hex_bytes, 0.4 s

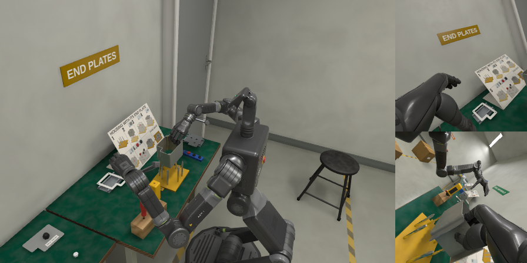R -53 917 1298, -39 90 -22, -27 -34 -90, 0, tips 15 37 124, 21 53 124, 4 52 124, -12 52 121, -28 57 109. L -264 828 963, -18 78 60, 62 56 -55, 96, tips 15 12 123, 21 -106 124, 4 -106 125, -13 -107 122, -28 -104 102. Base. Camera 1138, 4 54 84, 100 -7 0

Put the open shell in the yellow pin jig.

8327B67FA80D7E37C9FEF7F37F780B8008008008008008008008008008008008007F9800802800800800000800800800800800800800800800800800800800800800800800800
